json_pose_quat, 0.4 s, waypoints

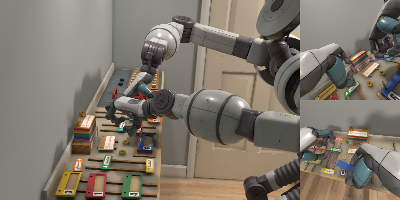R 687 184 128, -38 50 -78, 89 -3 -46, 10, tips 25 35 133, 27 78 135, 9 54 81. L 766 298 132, 38 -29 -88, -84 30 -46, 18, tips 24 -31 133, 26 -85 135, 9 -55 93. Base. Camera 617 1489 681, 3 -94 -35, -100 -5 4
{"right": {"position": [0.687, 0.184, 0.128], "rotation": [0.333, -0.719, -0.610, -0.017], "gripper": 0.010, "thumb": [0.025, 0.035, 0.133], "index": [0.027, 0.078, 0.135], "middle": [0.009, 0.054, 0.081]}, "left": {"position": [0.766, 0.298, 0.132], "rotation": [0.078, -0.543, 0.804, -0.231], "gripper": 0.018, "thumb": [0.024, -0.031, 0.133], "index": [0.026, -0.085, 0.135], "middle": [0.009, -0.055, 0.093]}, "base": [0.000, 0.000, 0.000]}

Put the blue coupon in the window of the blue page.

{"right": {"position": [0.703, 0.167, 0.145], "rotation": [0.531, -0.677, -0.510, 0.004], "gripper": 0.000, "thumb": [0.025, 0.039, 0.132], "index": [0.027, 0.075, 0.134]}, "left": {"position": [0.792, 0.237, 0.169], "rotation": [0.166, -0.378, 0.840, -0.353], "gripper": 0.019, "thumb": [0.024, -0.031, 0.134]}}
